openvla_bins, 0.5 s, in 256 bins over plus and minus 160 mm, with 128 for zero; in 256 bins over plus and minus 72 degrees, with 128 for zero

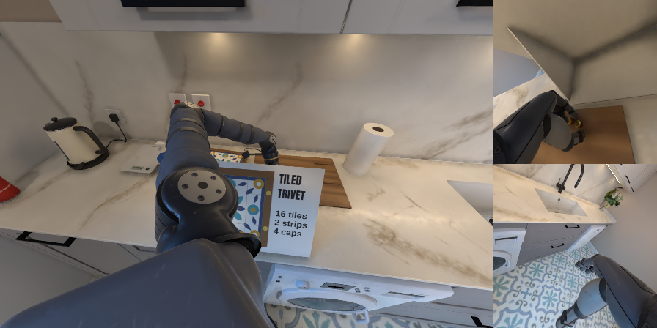R 521 459 -23, 0 73 68, 91 -28 30, 96, tips 15 -12 123, 21 106 124, 4 106 125, -13 107 122, -28 104 102. L 109 119 713, 0 73 68, -38 -63 68, 13, tips 15 -27 124, 15 -67 126, 7 -43 74, -9 -40 66, -21 -39 59. Base. Head 66 43. Camera 597, 0 -73 -68

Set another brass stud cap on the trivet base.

128 128 128 128 128 128 255 128 128 128 128 128 128 128 128 128 128 128 128 128 128 128 128 128 128 128 128 128 5 127 123 128 129 137 128 128 128 128 128 128 128 128 128 128 128 128 128 128 128
